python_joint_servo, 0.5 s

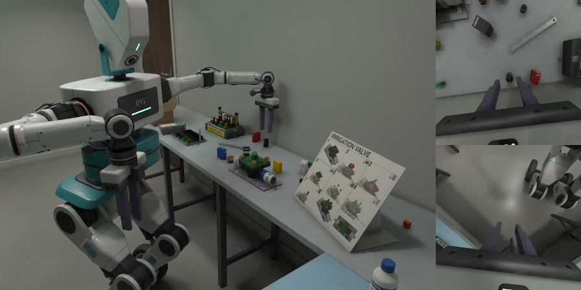R joints 117 74 -109 127 -80 91 -138, 345 -311 147, 0 0 -100, -17 99 0, 39. L joints 102 83 -102 66 -88 90 -137, 388 652 104, 0 0 -100, -86 50 0, 47. Torso joints 198. Base. Camera 854 -823 616, -42 83 -36, 90 44 -2
right.servo_j([2.048, 1.298, -1.907, 2.223, -1.399, 1.592, -2.406])
right.gripper.move(0.039)
left.servo_j([1.777, 1.449, -1.783, 1.157, -1.543, 1.575, -2.392])
left.gripper.move(0.047)
torso.move(0.198)
base.move(0.000, 0.000, 0.000)

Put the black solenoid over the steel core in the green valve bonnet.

left.servo_j([1.736, 1.448, -1.798, 1.145, -1.530, 1.518, -2.404])
